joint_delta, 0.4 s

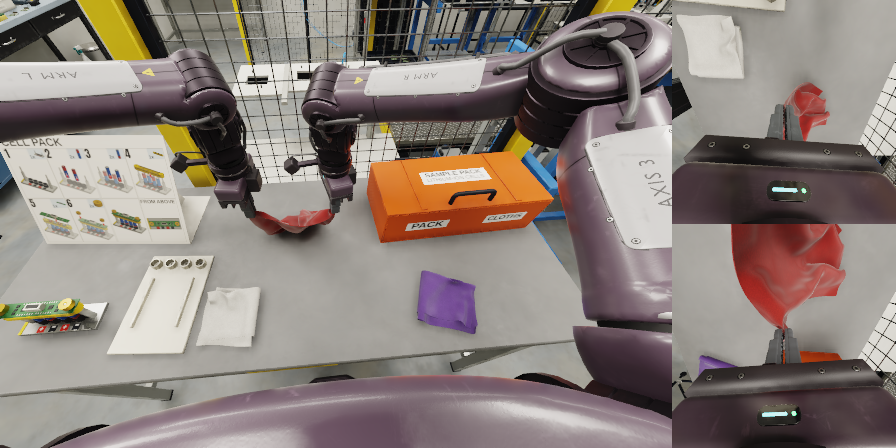R joints 109 12 -115 81 -72 21 57, 534 -43 162, 1 0 -100, 98 20 1, 3. L joints 117 29 -119 95 -73 22 57, 516 152 189, 0 0 -100, 100 -10 0, 3. Torso joints 774. Base. Head -6 53. Camera 132 -6 627, 60 -6 -80, -10 -100 0

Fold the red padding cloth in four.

R613570483644509556626503 L603500499601500569616502 B500500500
